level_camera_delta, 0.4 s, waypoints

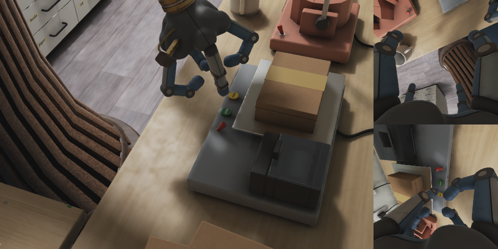R 44 556 630, 39 91 -16, -34 30 89, 15, tips 0 0 179, 34 0 132, 0 35 132, -34 0 132. L 26 434 916, 0 100 0, -2 0 -100, 195, tips 0 110 179, 110 0 179, 0 -110 179, -110 0 179. Camera 660, -3 72 69, 100 4 0

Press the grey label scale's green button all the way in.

R503538502500500500499t500500500i500500500m500500500r500500500 L500500500
